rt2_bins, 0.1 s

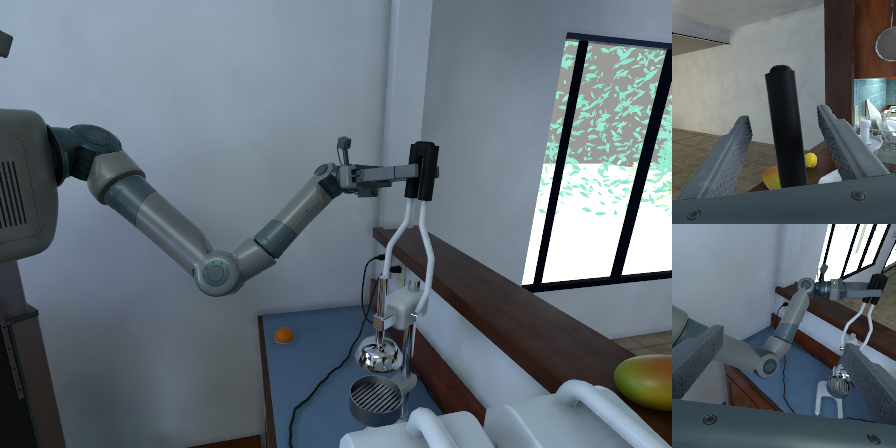R 431 -35 827, 7 93 -36, 100 -8 -2, 128. L 811 486 664, 96 -20 19, -23 -97 10, 71. Camera 1026 -216 751, -49 83 -27, 86 51 3

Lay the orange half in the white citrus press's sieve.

0 128 128 128 128 128 128 0 112 132 122 128 130 130 95
